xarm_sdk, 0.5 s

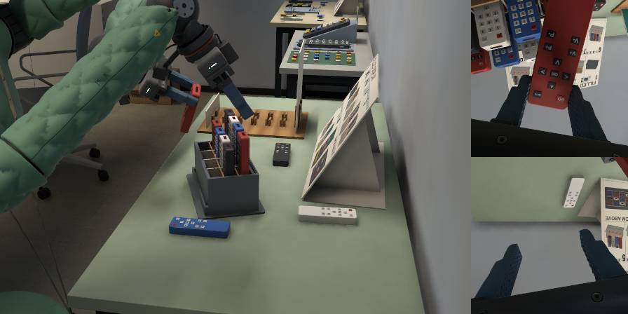R 826 -322 304, 53 18 -83, -31 95 1, 68. L 683 -61 242, 81 31 -49, -12 91 39, 42. Base. Camera 937 -1290 617, -11 91 -39, 99 12 0
right.set_servo_cartesian([826.3, -322.0, 303.9, 179.6, 33.8, -162.3])
right.set_gripper_position(526)
left.set_servo_cartesian([683.4, -60.6, 241.5, 141.1, 51.2, 155.1])
left.set_gripper_position(325)
base.move(0.0, 0.0, 0.0)

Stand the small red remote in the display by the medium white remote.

right.set_servo_cartesian([826.1, -322.4, 304.0, 179.5, 33.9, -162.3])
left.set_servo_cartesian([726.0, -121.3, 220.8, 176.8, 74.9, 195.1])
left.set_gripper_position(250)
